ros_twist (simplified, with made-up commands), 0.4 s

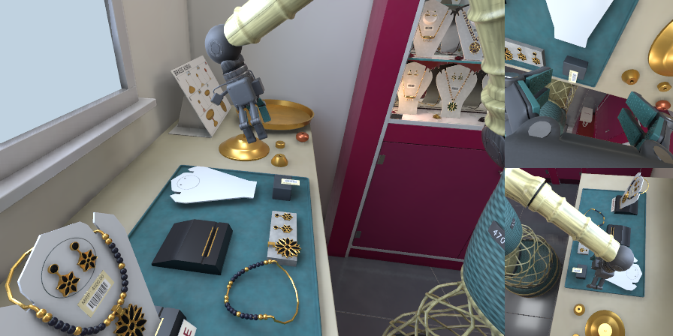R 682 -252 172, -43 0 -90, 0 -100 0, 112. Base. Camera 624 441 457, 9 -86 -50, -99 -13 4

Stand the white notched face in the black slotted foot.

twist: {linear: {x: 0.116, y: 0.113, z: -0.153}, angular: {x: 0.01, y: 0.54, z: -0.01}}
gripper: {position: 0.112}
cmd_vel: {linear: {x: 0.000, y: 0.000}, angular: {z: 0.000}}
